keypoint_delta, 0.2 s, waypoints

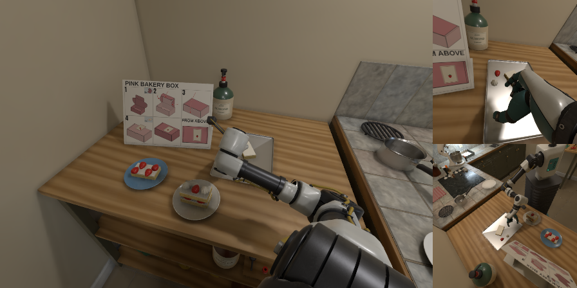R 56 498 570, -31 90 31, 63 -5 78, 46, tips 15 5 124, 15 88 125, 6 44 74, -10 40 66, -21 39 60. Base. Head -45 37. Camera 1446, 2 63 77, 100 -3 0

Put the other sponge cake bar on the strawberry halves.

R518500500511501522521501500t500500500i500501500m500500500r500500500l500500500 B500500500 E500500
